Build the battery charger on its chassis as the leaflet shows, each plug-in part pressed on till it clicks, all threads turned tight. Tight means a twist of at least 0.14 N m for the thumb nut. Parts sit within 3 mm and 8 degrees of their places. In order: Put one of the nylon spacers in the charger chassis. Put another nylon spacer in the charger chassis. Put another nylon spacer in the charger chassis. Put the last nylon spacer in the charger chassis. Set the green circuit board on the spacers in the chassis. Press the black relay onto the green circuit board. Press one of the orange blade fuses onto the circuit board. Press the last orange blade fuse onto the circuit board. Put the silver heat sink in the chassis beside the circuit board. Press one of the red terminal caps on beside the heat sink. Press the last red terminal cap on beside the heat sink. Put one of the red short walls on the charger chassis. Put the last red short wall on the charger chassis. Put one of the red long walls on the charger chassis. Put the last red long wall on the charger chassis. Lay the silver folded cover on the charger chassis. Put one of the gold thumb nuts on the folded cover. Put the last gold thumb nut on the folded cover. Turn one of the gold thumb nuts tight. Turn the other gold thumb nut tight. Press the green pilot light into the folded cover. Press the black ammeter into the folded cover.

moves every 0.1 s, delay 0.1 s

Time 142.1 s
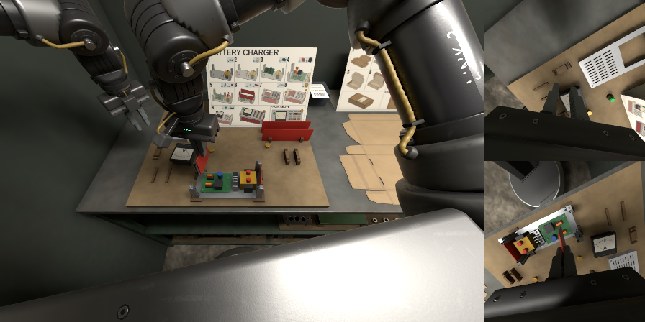C554 R465595317501600500400501506001e524501318 L418599352500600500568500573021e394509298 E489555

R486511495500493501500
R498509499
hold
hold
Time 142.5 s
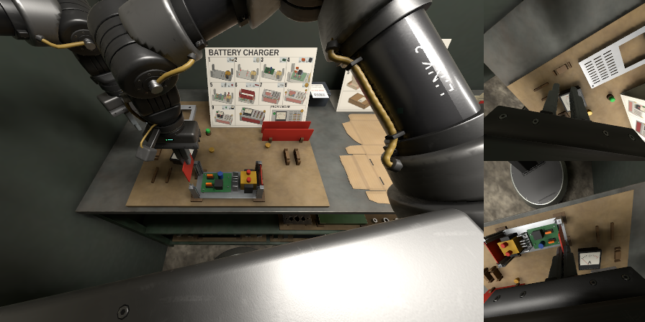C554 R462598315500600500400500500001e520504318 L418599352500600500568500573021e394509297 E489555

hold
hold
hold
hold
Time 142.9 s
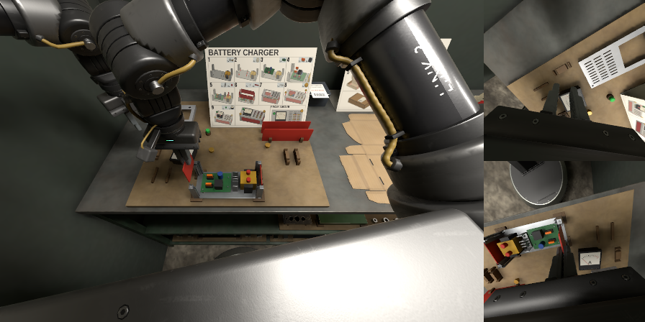C554 R462598315500600500400500500001e521503318 L418599352500600500568500573021e394509298 E489555

hold
hold
hold
R500504500
R500509500
